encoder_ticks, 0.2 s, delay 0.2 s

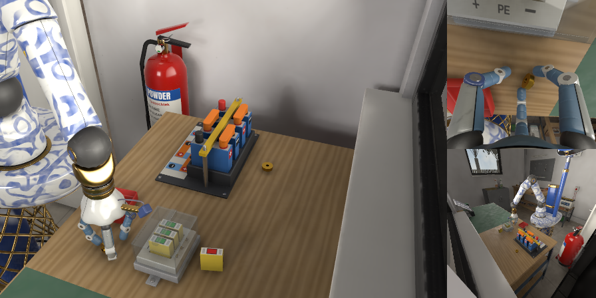R joints 12 26 -11 122 6 31 88, 414 -145 20, -1 -3 -100, -40 -91 3, 44, tips 0 -29 147, 27 15 146, -26 15 147. Torso joints 481. Base. Camera 825 -586 692, -26 75 -61, 94 33 0
2182,2349,1927,3441,2112,2405,3045,44,0,-29,147,27,15,146,-26,15,147,481,0,0,2048

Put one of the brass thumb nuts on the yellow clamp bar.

2181,2349,1925,3441,2111,2406,3048,33,0,-22,146,22,12,146,-20,12,146,481,0,0,2048
